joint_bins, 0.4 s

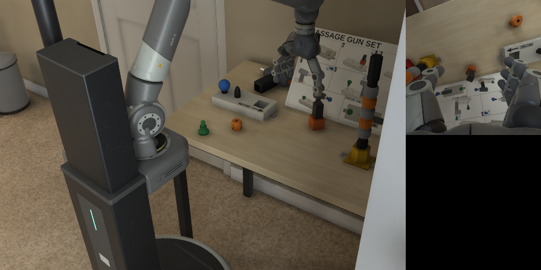R joints 19 19 -4 96 -22 79 -123, 546 -205 209, -4 0 -100, 23 97 0, 129, tips 0 -78 176, 30 74 178, 0 74 178, -30 74 178. Torso joints 638. Base. Camera -614 -918 992, 57 57 -59, 68 -73 -6

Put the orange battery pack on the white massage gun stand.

122 161 121 106 143 105 187 168 128 135 128 128 116 128 128 116 128 128 116 128 128 128 128 128
